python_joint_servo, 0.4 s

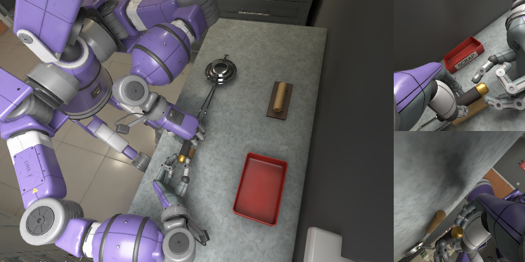R joints 117 36 -89 62 158 -107 148, 497 -79 65, -21 98 -1, -89 -19 -42, 28, tips 15 25 125, 24 69 125, 6 68 126, -10 40 66. L joints 140 17 -92 114 69 -99 107, 487 -23 71, 0 0 -100, -98 -22 0, 19, tips 15 -28 124, 21 -61 125, 4 -62 125, -13 -62 121. Torso joints 293. Base. Camera 714 -174 633, -35 30 -89, 84 52 -16
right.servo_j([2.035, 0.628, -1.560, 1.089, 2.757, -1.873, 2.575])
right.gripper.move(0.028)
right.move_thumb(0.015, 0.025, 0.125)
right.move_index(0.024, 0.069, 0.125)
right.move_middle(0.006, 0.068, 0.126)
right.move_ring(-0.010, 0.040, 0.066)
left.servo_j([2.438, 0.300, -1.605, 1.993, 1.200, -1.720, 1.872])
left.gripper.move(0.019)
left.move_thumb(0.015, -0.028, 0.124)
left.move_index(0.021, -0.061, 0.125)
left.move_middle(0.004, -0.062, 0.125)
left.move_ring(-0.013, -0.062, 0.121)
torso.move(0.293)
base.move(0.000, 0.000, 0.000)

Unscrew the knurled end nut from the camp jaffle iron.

right.servo_j([2.031, 0.625, -1.559, 1.082, 2.763, -1.879, 2.586])
right.gripper.move(0.023)
right.move_thumb(0.015, 0.030, 0.125)
right.move_index(0.024, 0.065, 0.125)
right.move_middle(0.006, 0.064, 0.126)
left.servo_j([2.437, 0.300, -1.605, 1.994, 1.201, -1.720, 1.875])
left.gripper.move(0.004)
left.move_thumb(0.016, -0.041, 0.121)
left.move_index(0.021, -0.054, 0.123)
left.move_middle(0.004, -0.057, 0.124)
left.move_ring(-0.013, -0.061, 0.120)
